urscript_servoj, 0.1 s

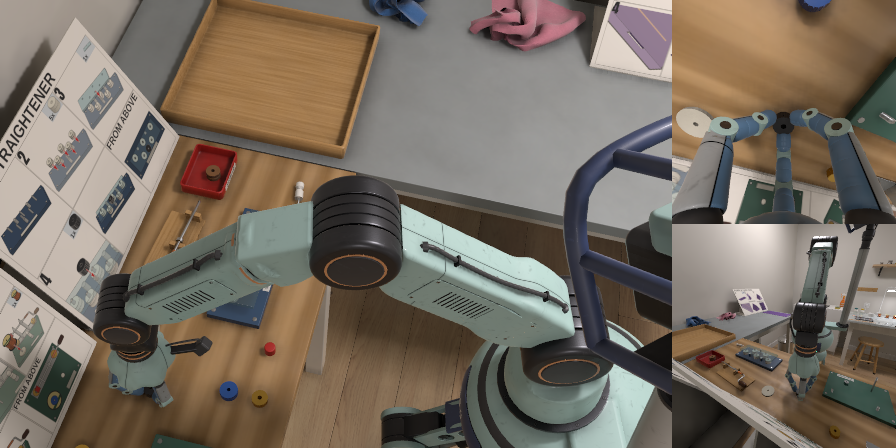R joints 2 36 84 1 49 -71, 548 -14 16, 1 0 -100, 36 93 1, 19, tips 0 -18 146, 15 8 147, -16 9 146. Torso joints 209. Base. Camera 327 500 1242, -5 -55 -83, -100 2 4
servoj([0.0265, 0.6282, 1.4747, 0.0111, 0.8536, -1.2385])
rq_move(220)
set_thumb([0.000, -0.018, 0.146])
set_index([0.015, 0.008, 0.147])
set_middle([-0.016, 0.009, 0.146])
set_torso([0.209])
set_base([0.000, 0.000, 0.0000])

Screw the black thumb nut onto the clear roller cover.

servoj([0.0265, 0.6182, 1.4737, 0.0108, 0.8642, -1.2381])
rq_move(247)
set_thumb([0.000, -0.011, 0.143])
set_index([0.003, 0.002, 0.141])
set_middle([-0.005, 0.003, 0.141])
